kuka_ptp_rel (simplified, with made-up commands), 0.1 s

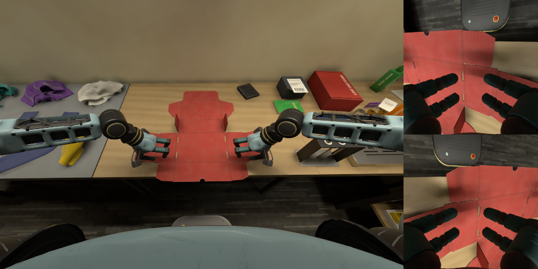R joints 99 65 -124 122 94 -46 -40, 379 -167 57, 1 39 -92, 0 92 39, 37, tips 19 -27 111, 19 27 111, -19 27 111, -19 -27 111. L joints 95 64 -120 122 92 -48 -37, 381 155 59, 1 -39 -92, 0 92 -39, 36, tips 19 26 111, 19 -26 110, -19 -26 110, -19 26 110. Torso joints 697. Base. Head -1 56. Camera 124 -1 585, 55 -1 -83, -1 -100 0

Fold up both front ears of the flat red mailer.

R: PTP_REL {A1 -1.11, A2 0.83, A3 0.73, A4 0.56, A5 -0.80, A6 -0.29, A7 0.06}
R: GRIP(37.5)
L: PTP_REL {A1 -0.09, A2 0.70, A3 -0.42, A4 0.75, A5 -0.75, A6 0.08, A7 0.24}
